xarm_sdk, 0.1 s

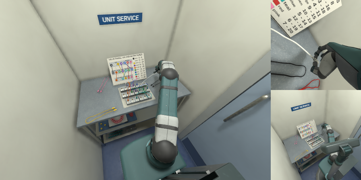R 733 -382 115, 1 -36 -93, 100 -9 4, 0, tips 17 35 106, 23 55 108, 7 45 63. Base. Head -19 47. Camera 16 147 740, 65 -22 -73, -32 -95 0
arm.set_servo_cartesian([732.8, -382.0, 115.3, 177.3, 20.8, 83.9])
arm.set_gripper_position(0)
arm.move_thumb(16.7, 35.1, 105.6)
arm.move_index(23.0, 55.2, 108.2)
arm.move_middle(6.6, 44.5, 63.1)
base.move(0.0, 0.0, 0.0)
head.move(-18.8, 47.0)

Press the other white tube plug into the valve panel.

arm.set_servo_cartesian([715.1, -343.9, 164.8, 175.3, 15.6, 79.3])
arm.move_thumb(18.6, 45.4, 101.0)
arm.move_index(20.5, 44.8, 101.3)
arm.move_middle(6.6, 44.6, 62.8)
